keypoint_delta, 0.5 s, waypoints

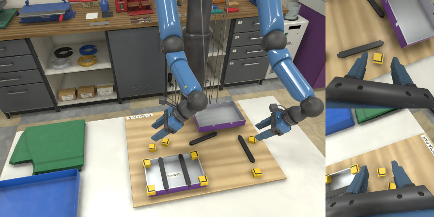R -41 716 639, -70 71 -1, -2 0 100, 56. L 399 758 670, -58 80 19, 31 0 95, 56. Base. Camera 840, -1 68 74, 100 2 0

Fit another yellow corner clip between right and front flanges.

R501500500499500500500501500 L479536507 B500500500
